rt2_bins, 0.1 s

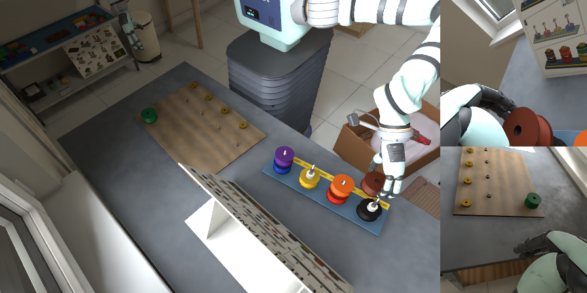R 422 -366 902, -45 -3 -89, 64 69 -34, 81, tips 13 -10 103, 18 89 104, 3 90 105. L 409 616 904, 0 -1 -100, -64 -77 0, 49, tips 13 -9 104, 20 -70 105, 5 -70 105. Base. Camera 873 618 1500, -38 -47 -80, -72 70 -7

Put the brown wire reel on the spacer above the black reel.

0 128 128 128 128 128 128 0 128 128 128 128 128 128 128 128 128 127 133 120 128 128 130 147 128 128 128 128 128 128 128 128 128 128 128 128
